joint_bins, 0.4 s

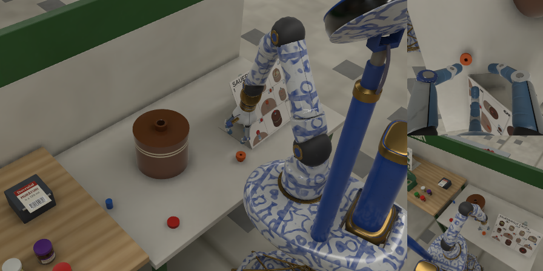R joints 31 30 -1 129 18 14 -7, 390 -187 135, 13 -1 -99, 74 -66 11, 55, tips 0 -36 146, 31 18 146, -31 18 147. Torso joints 583. Base. Camera -183 1014 1381, 38 -62 -69, -84 -54 2

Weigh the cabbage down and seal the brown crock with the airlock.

114 151 114 117 118 137 134 100 128 128 128 128 128 128 128 128 128 128 128 128 128
